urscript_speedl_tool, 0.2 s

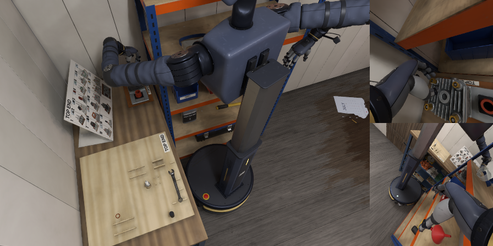R 569 893 963, 0 100 0, -88 0 -47, 96, tips 15 -12 123, 21 106 124, 4 106 125, -13 107 122, -28 104 102. L -334 950 1060, -1 100 -1, -57 -2 -82, 30, tips 15 -24 124, 24 -68 126, 6 -69 126, -10 -41 62, -22 -40 55. Base. Camera 1135, -3 83 55, 100 4 0

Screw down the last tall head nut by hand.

speedl(in_tool([0.000, 0.000, 0.000, 0.00, 0.00, 0.00]), a=5) # right
rq_move(0) # right
set_thumb([0.000, 0.000, 0.000]) # right
set_index([0.000, 0.000, 0.000]) # right
set_middle([0.000, 0.000, 0.000]) # right
set_ring([0.000, 0.000, 0.000]) # right
set_little([0.000, 0.000, 0.000]) # right
speedl(in_tool([-0.001, -0.001, 0.001, 0.00, 0.02, -1.43]), a=5) # left
rq_move(176) # left
set_thumb([0.000, 0.000, 0.000]) # left
set_index([0.000, 0.000, 0.000]) # left
set_middle([0.000, 0.000, 0.000]) # left
set_ring([0.000, 0.001, 0.002]) # left
set_little([-0.004, -0.005, 0.003]) # left
set_base([0.000, 0.000, 0.00])
